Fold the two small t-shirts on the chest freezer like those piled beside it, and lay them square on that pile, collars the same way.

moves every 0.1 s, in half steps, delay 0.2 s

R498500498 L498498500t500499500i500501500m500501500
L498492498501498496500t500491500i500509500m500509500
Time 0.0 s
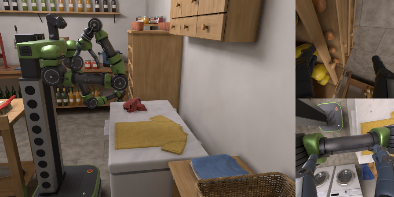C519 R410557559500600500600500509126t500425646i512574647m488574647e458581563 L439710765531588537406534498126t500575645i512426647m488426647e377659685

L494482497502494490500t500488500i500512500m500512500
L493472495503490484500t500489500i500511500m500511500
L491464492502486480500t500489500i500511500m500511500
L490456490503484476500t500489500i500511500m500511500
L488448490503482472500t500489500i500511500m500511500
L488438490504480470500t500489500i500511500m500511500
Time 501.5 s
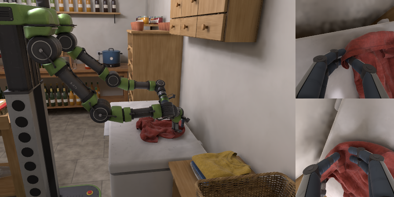C519 R552649545526589537439545435036t500472645i512525646m488526647e441603498 L545650595545584470478478405000t500505646i512494647m488496647e440589612

R514500511499498496500i500501500 L513502507
R512500510t500501500 L513500505502498500500
R511502508501498496500 L511500504
R509500506 L509500504502498500500
R507496505 L506500503
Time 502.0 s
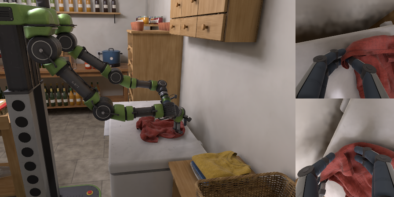C519 R555650547528589536441546434045t500468645i512530647m488530647e444600499 L548651596546584471479479405000t500505646i512494647m488496647e444584613

R502482500
R495466495 L498498500500498500500
R490450488
R487442483 L494496499
R483440481
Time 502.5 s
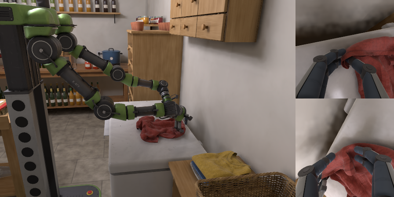C519 R557647547529588537442547433044t500469645i512530647m488530647e445600499 L550652597546585472480479404000t500505646i512494647m488496647e447580613

R481444480498498500500
R478452477494492499500
R474458475489484496500
R467464469485478495500
R462468466483472495500
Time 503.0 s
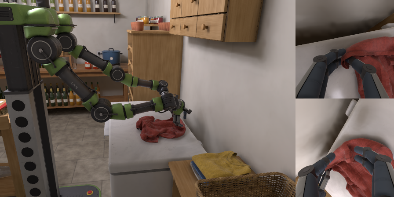C519 R553636543528589536444546431044t500469645i512530647m488530647e442602498 L550651597546585472480479404000t500505646i512494647m488496647e447580613

R456470465482470497500
R452472464482470497500
R448476462480470496500
R446480461480468496500
R442486462480468496500
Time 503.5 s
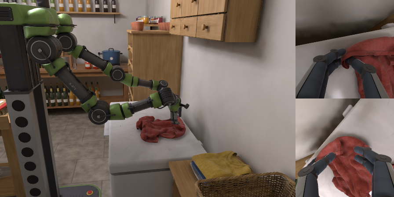C519 R544629536525592529462537415044t500469645i512530647m488530647e439604495 L550652597546585472480479404000t500505646i512494647m488496647e447580613

R440490464480468496500
R437496466482468499500
R437500468482470501500
R434504471484470501500
R434506473484472501500
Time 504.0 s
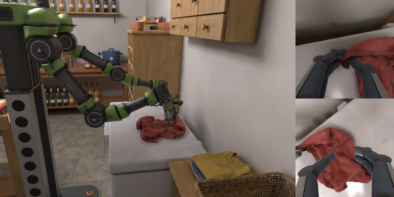C519 R533628529522595523481527406044t500469645i512530647m488530647e436607493 L550651597546585472480479404000t500505646i512494647m488496647e447580613

R433510475485472501500
R435510475485474501500
R437512478487476502500
R441512481487480502500
R446514482489482502500
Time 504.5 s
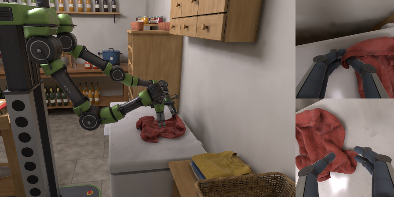C519 R520630523518597516500516401044t500469645i512530647m488530647e430610492 L550651597546585472480479404000t500505646i512494647m488496647e447580613

R452514485489484502500
R467510490
hold
R492500498
hold
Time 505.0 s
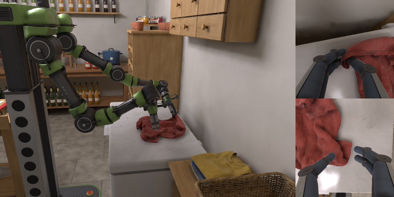C519 R511633520516598511511509401044t500469645i512530647m488530647e424613491 L550651597546585472480479404000t500505646i512494647m488496647e447580613

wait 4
R498500498 L492494498
hold
hold
R498498500
hold
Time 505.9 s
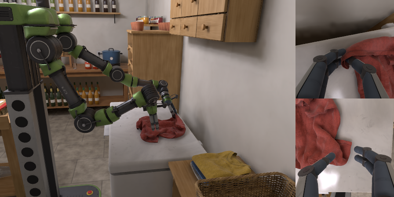C519 R511633519516598511511509401044t500469645i512530647m488530647e424613491 L549651597546585472480479404000t500505646i512494647m488496647e446581613

hold
R498504498500500502500t500498500i500502500m500502500
R497512493499500504500
R496520489499502506500
R496526487498502508500
R497530485500504510500
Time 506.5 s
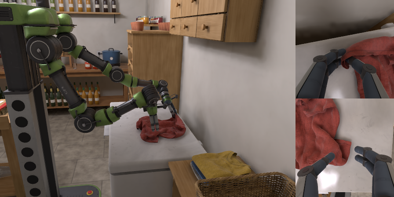C519 R511634519514598511511509401047t500468645i512531647m488532647e424613491 L549651597546585472480479404000t500505646i512494647m488496647e446581613

R497534485500504512500
R496536487500504512500
R496538487498504512500
R498540489497504514500
R497540493498504512500
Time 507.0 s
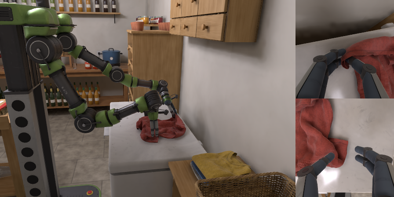C519 R510641516507599510508509401048t500467645i512532647m488532647e425613490 L549651597546585472480479404000t500505646i512494647m488496647e446581613

R499540496498504510500
R498538498
R498536500
R496532499
R498528500
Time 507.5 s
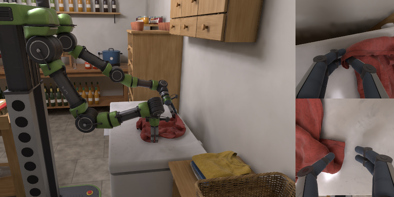C519 R510649515500600508505508400048t500467645i512532647m488532647e426612490 L549651597546585472480479404000t500505646i512494647m488496647e446581613

R498524500
R498516500
hold
hold
hold
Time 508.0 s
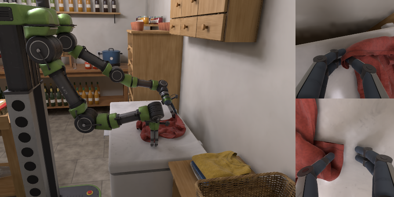C519 R510655515500600508505508400048t500467645i512532647m488532647e425613490 L549651597546585472480479404000t500505646i512494647m488496647e446581613

R498500508504500501500t500505500i500495500m500495500
R497500514506500501500
R497502516508500502500t500505500i500495500
R498502512508500500500t500505500i500495500m500495500
R498502510t500505500i500495500m500495500
R497502507506500499500t500505500i500495500m500495500
R496502509508500502500t500505500i500495500m500495500
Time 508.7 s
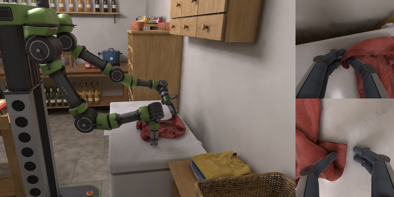C519 R510655517500599512505512401036t500474645i512526646m488527646e425613490 L549651597546585472480479404000t500505646i512494647m488496647e446581613

R496502509510500502500t500505500i500495500m500495500
R497502507510500500500t500505500i500495500m500496500
R497502507512500500500t500505500i500496500m500496500
R497502507512500500500t500505500i500496500m500496500
R497502506512500500500t500505500i500496500
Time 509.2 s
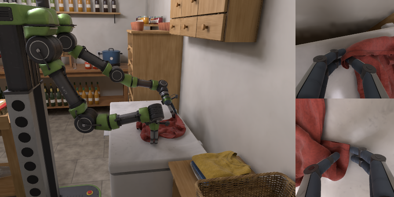C519 R510655519499599517505517402021t500481645i512519646m488520646e425613490 L549651597546585472480479404000t500505646i512494647m488496647e446581613

Rt500505500i500496501m500497501
Rt500505500i500496501m500497501
R498500502t500505500i500496500m500497501
R498502502502500500500t500505500i500495500m500496500
Rt500505500i500495500m500496500
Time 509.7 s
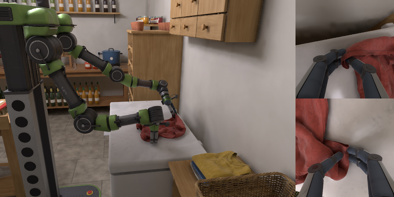C519 R510655519499597523505523403008t500489645i512513647m488515646e424613489 L549651597546585472480479404000t500505646i512494647m488496647e446581613

Rt500505500i500495500m500496500
Rt500505500i500495500m500496501
Rt500506500i500495500m500496501
Ri500494499m500495500
Rt500502499i500493499m500494500
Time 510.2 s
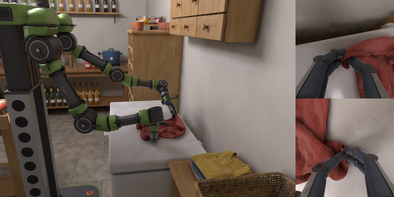C519 R510655520499597523505523403000t500494646i512508647m488510646e425613489 L549651597546585472480479404000t500505646i512494647m488496647e446581613

Ri500497499m500493499
Rm500493499
Rt500505498i500496499m500497499
R498500502t500516493i500488495m500490495
R496498497500502500500t500525485i500481490m500482490
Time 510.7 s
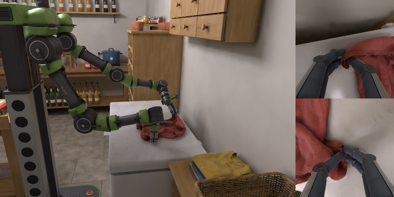C519 R510655520499597523505523403000t500493647i512506648m488506648e425613489 L549651597546585472480479404000t500505646i512494647m488496647e446581613

R493492493502504500500t500531480i500475486m500477487
R489486486502508498500
R485480481504510499500
R482478478504512499500
R482476476506514499500
R479480474506516501500
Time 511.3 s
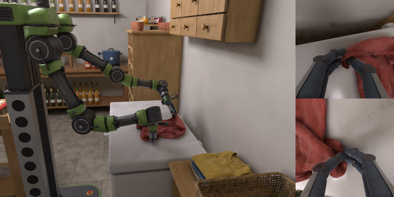C519 R508653517501597525500525403000t500495646i512505647m488506647e421614488 L549651597546585472480479404000t500505646i512494647m488496647e446581613

R477484471506516501500
R475488471504518501500
R473494470504518499500
R471496470504520499500
R469498470504520499500
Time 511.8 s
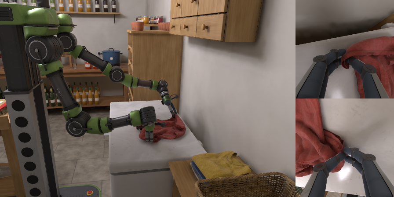C519 R504650511504596529488529405000t500495646i512505647m488506647e414617486 L549651597546585472480479404000t500505646i512494647m488496647e446581613

R469500470502520498500
R469500470502520498500
R469502472502520498500
R469502472502520500500
R468502474502520500500
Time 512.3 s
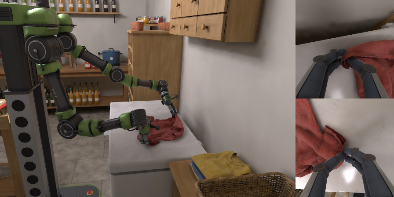C519 R498650505509595530475532408000t500495646i512505647m488506647e404619486 L549651597546585472480479404000t500505646i512494647m488496647e446581613

R470504476502518500500
R470504478502516498500
R473504481502516498500
R475504483502514498500
R479504484502512500500
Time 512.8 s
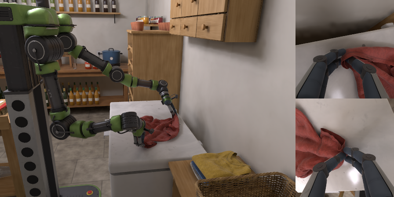C519 R492651500513594530464533413000t500495646i512505647m488506647e395620487 L549651597546585472480479404000t500505646i512494647m488496647e446581613

R482504488500508500500
R489502492500506500500
hold
hold
hold
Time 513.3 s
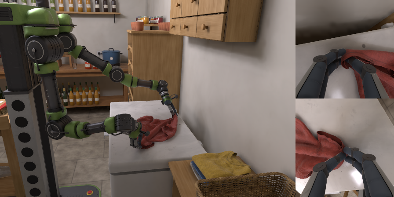C519 R489652498515594530458534416000t500495646i512505647m488506647e391621488 L549651597546585472480479404000t500505646i512494647m488496647e446581613

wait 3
R494500497
R491500494500502500500
R486502489500504500500
R484502487
R483502484500506500500
R483502484
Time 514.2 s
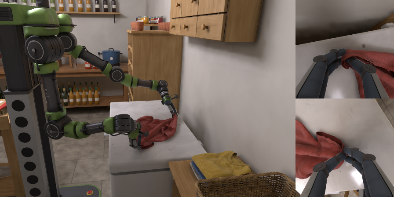C519 R488652497515594530457534416000t500495646i512505647m488506647e390621488 L549651597546585472480479404000t500505646i512494647m488496647e446581613

R482502486500506500500
R486502489
R489500492
hold
hold
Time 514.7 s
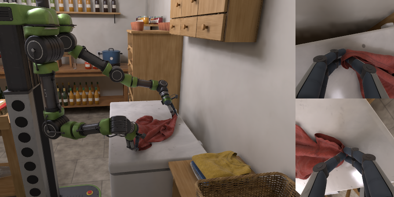C519 R486652494516594530455534418000t500495646i512505647m488506647e387621489 L549651597546585472480479404000t500505646i512494647m488496647e446581613

hold
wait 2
L496500499502498500500t500473482i500520489m500521488
L496502499504498501500t500490492i500506495m500505495
L494504499504496499500t500515499i500486499m500487499
L494504499506496499500t500522500i500475500m500479500
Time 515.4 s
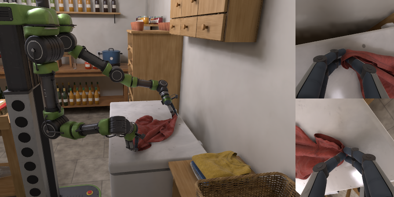C519 R485653494517594530454534418000t500495646i512505647m488506647e387621489 L549651597546585473481480404000t500505646i512494647m488496647e446581613

L496504501506496499500t500529501i500473501m500474501
L497504504506496499500t500520500i500482501
L497506506504496499500t500509500i500493500m500490500
L497506506504496499500t500501500i500499500
L497504507506496499500
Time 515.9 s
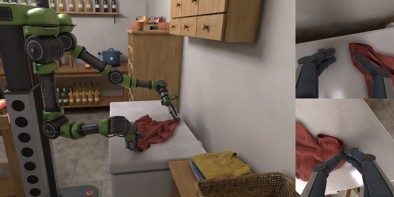C519 R485653493516594530454534418000t500495646i512505647m488506647e387621489 L549653597547586478483484403046t500533645i512469647m488470647e444584612

L497502507506496499500
L497502507506496499500
L497500507506496499500
L495500507
L495496505504496499500m500498501
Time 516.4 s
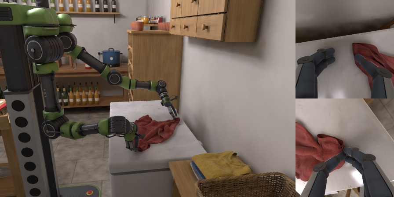C519 R485653493516594530454534418000t500495646i512505647m488506647e387621489 L549654599548586483486488402046t500532646i512468647m488470646e442587611

L495484505
L495468507m500497501
L490454508502500500500m500499500
L488446510m500500499
L484444507500498502500
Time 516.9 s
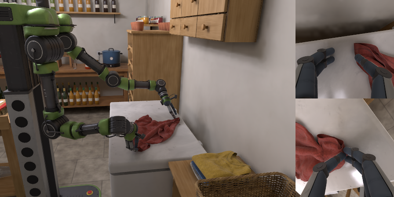C519 R485653494516594530454534418000t500495646i512505647m488506647e387621489 L549651600548586485488490401047t500532646i512468647m488468647e440589611

L480448506499496504500m500501500
L469450502498492510500
L457452500497488514500
L442454497499484518500
L429454497498482520500
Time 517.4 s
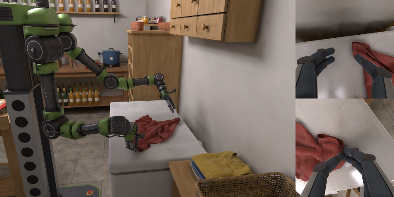C519 R485653494516594530454534418000t500495646i512505647m488506647e387621489 L545640601546588486491490401047t500532646i512468647m488469647e436593611

L416460494498482522500
L405464494496482522500
L404474492496482522500
L404482492496482520500
L410490493499482518500
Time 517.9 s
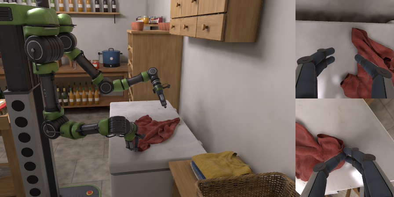C519 R485653493516594530454534418000t500495646i512505647m488506647e387621489 L529632600534593490505487401046t500532646i512468647m488469647e427601609

L414496492499482514500
L418500492498484512500
L420502491498484510500
L424506492498484510500
L428508492500486510500
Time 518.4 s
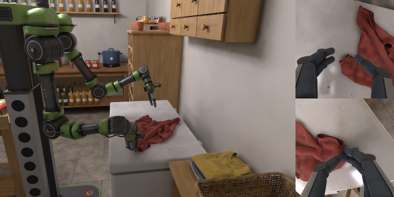C519 R485653493516594530454534418000t500495646i512505647m488506647e387621489 L509631599525597492520487403046t500532646i512468647m488469647e413611606

L432510493498488508500
L438512492498488508500
L446512494499490506500
L454512495501490506500
L468508496
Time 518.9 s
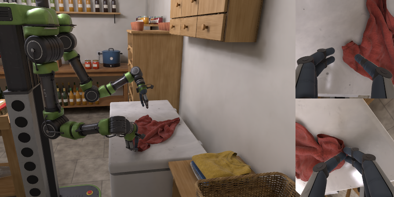C519 R485653493516594530454534418000t500495646i512505647m488506647e387621489 L496633597520598493529488405046t500532646i512468647m488469647e402615604

L482504499
hold
hold
hold
hold
hold
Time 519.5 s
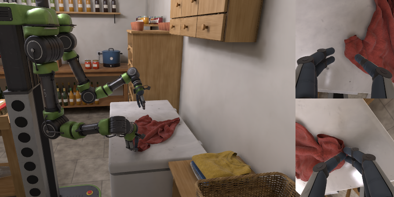C519 R485653493516594530454534418000t500495646i512505647m488506647e387621489 L492634597518598494532489406046t500532646i512468647m488469647e398617603

L500500500
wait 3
L502506500500504502500t500502500i500499500m500498500
L504512501499506504500
L506522501498510508500
L506528501498512510500i500499500
L508532502498516512500
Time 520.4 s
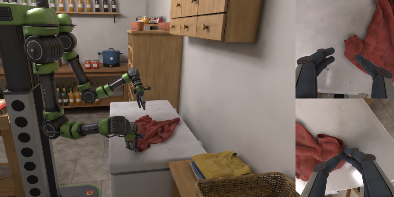C519 R485652493516594530454534418000t500495646i512505647m488506647e387621489 L493635597517598494531489405048t500534645i512468647m488468647e399616603

L508532502497516514500
L510532502497516514500
L508532502498514512500
L508528500498514510500
L504522499498512508500
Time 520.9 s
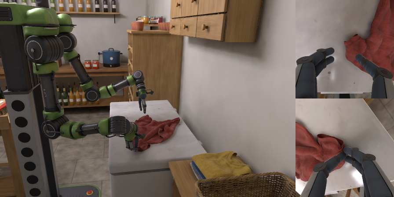C519 R485653493516594530454534418000t500495646i512505647m488506647e387621489 L495643597507599491521490403050t500534645i512467647m488468647e406614605

L502514500499508506500
L500506500
hold
hold
hold
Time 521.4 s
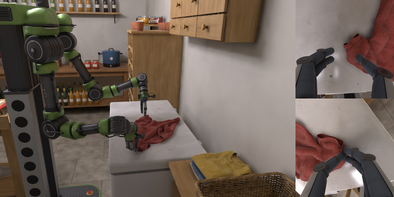C519 R485653493516594530454534418000t500495646i512505647m488506647e387621489 L496647597502599490515490402050t500534645i512467647m488468647e409612605

L500506500500502500500
L502514500502504500500
L504522501502506500500
L504526499502508498500
L504530499500508498500
L504530499500510500500
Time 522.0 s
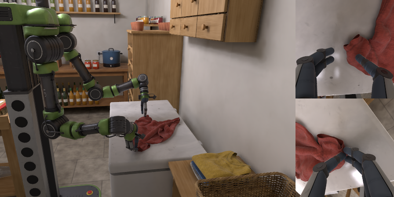C519 R485653493516594530454534418000t500495646i512505647m488506647e387621489 L496649597501600490514490401050t500534645i512467647m488468647e410612605

L504528499502508500500
L504524499502506500500
hold
L500508500500502500500
hold
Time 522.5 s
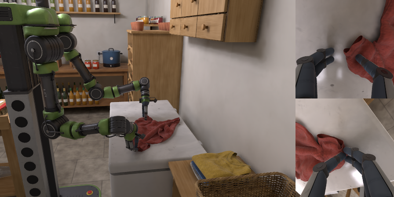C519 R485653493516594530454534418000t500495646i512505647m488506647e387621489 L498655597500600491508491401050t500534645i512467647m488468647e412611605

Lm500499500
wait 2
L499502494496500499500t500495500i500504500m500504500
L498504487494500499500
L499504485492500498500t500495500
L498504487t500495500i500504500m500504500
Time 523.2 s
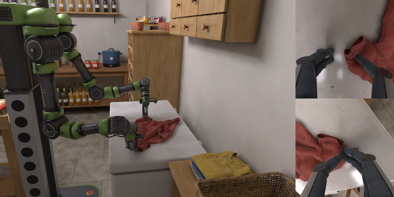C519 R485653494516594530454534418000t500495646i512505647m488506647e387621489 L498655596501600491507491401047t500532646i512468646m488469646e412611605

L498504487494500501500t500495500i500504501m500504501
L498504489492500500500t500495500i500504501m500504501
L498504489492500500500t500495500i500504500m500504500
L498506491490500498500t500495500i500505500m500505500
L498506491490500500500t500495500i500505500m500505500
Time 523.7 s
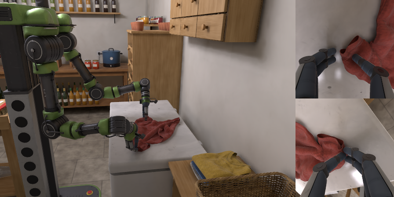C519 R485652494517594530454534418000t500495646i512505647m488506647e387621489 L498655594501599488507488401036t500525645i512472647m488472647e412611605

L498504491488500500500t500495500i500504500m500504500
L498504491486500499500t500495500i500504500m500504500
L498504491484500499500t500495500i500504501m500504501
Lt500495500i500504501
L497506495t500495500i500504501m500503501
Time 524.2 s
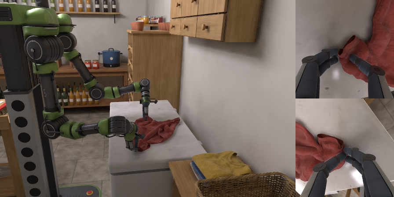C519 R485653494516594530454534418000t500495646i512505647m488506647e387621489 L499655592502598480507480402021t500517645i512479646m488479646e412611606

Lt500495500i500504500m500504500
Lt500495500i500505500m500504500
Lt500495500i500504500m500504500
Lt500495500i500504501m500503501
L496502497t500495500i500503501m500503501
